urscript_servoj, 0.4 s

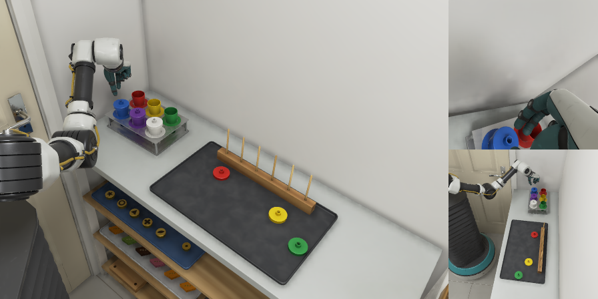R joints 48 6 70 5 -80 -1, 663 -278 1022, 0 0 -100, 100 -1 0, 22, tips 15 28 124, 24 65 125, 6 65 125, -10 40 66, -21 39 59. Torso joints 416. Base. Camera -514 -456 1815, 73 -12 -67, -12 -99 5
servoj([0.8336, 0.0997, 1.2152, 0.0900, -1.3923, -0.0229])
rq_move(196)
set_thumb([0.015, 0.028, 0.124])
set_index([0.024, 0.065, 0.125])
set_middle([0.006, 0.065, 0.125])
set_ring([-0.010, 0.040, 0.066])
set_little([-0.021, 0.039, 0.059])
set_torso([0.416])
set_base([0.000, 0.000, 0.0000])

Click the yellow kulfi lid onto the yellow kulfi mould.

servoj([0.8271, 0.1057, 1.2296, 0.0976, -1.3983, -0.0230])
rq_move(195)
set_middle([0.006, 0.066, 0.125])
set_base([-0.010, -0.016, -0.0684])
